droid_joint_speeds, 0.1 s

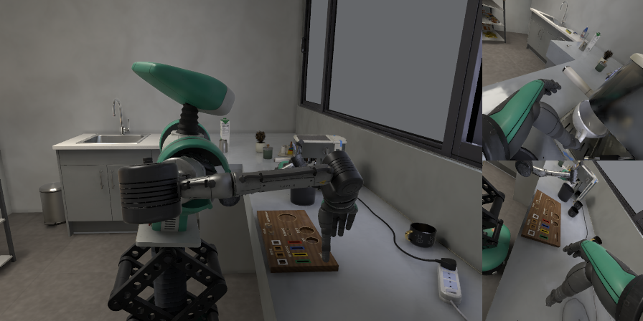R joints 70 116 -57 113 136 -74 -63, 329 -423 1042, 0 0 -100, 51 86 0, 96, tips 15 -12 123, 21 106 124, 4 106 125, -13 107 122, -28 104 102. L joints 40 7 -8 88 -56 -107 141, 575 407 956, 62 60 -50, 73 -68 8, 96, tips 15 17 121, 21 -111 121, 4 -111 123, -13 -112 118, -28 -108 99. Torso joints 235. Base. Camera 1 -995 1395, 21 94 -25, 98 -22 1

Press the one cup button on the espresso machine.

[0.00, 0.00, 0.00, 0.00, 0.00, 0.00, 0.00, 0.00, 0.000, 0.000, 0.000, 0.000, 0.000, 0.000, 0.000, 0.000, 0.000, 0.000, 0.000, 0.000, 0.000, 0.000, 0.000, -0.38, -0.02, -0.11, 0.79, -0.17, -0.32, -0.29, 0.01, 0.000, 0.000, 0.000, 0.000, 0.000, 0.000, 0.000, 0.000, 0.000, 0.000, 0.000, 0.000, 0.000, 0.000, 0.000, 0.000, 0.000, 0.000, 0.00]
